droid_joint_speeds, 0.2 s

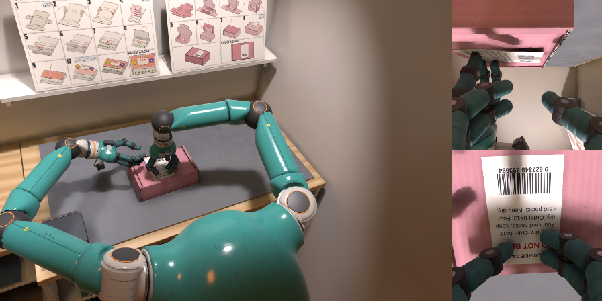R joints 128 42 -86 94 -79 84 -14, 499 3 100, 6 -1 -100, 5 -100 2, 27, tips 0 -23 146, 12 22 147, -12 21 147. L joints 89 67 -57 87 -34 54 16, 569 67 142, -1 -93 -37, 100 -2 3, 30, tips 0 24 146, 12 -23 147, -12 -23 147. Torso joints 374. Base. Camera -293 276 1024, 60 -40 -69, -44 -89 13

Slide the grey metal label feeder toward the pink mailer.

[-0.01, -0.12, 0.04, -0.45, 0.20, 0.18, -0.30, 0.72, 0.000, 0.000, 0.000, 0.000, 0.000, 0.000, 0.000, 0.000, 0.000, 0.26, 0.34, -0.11, 0.02, 0.02, 0.65, -0.38, 0.67, 0.000, 0.007, 0.001, 0.000, -0.010, 0.000, 0.000, -0.012, -0.001, -0.002, 0.000, 0.000, 0.00]
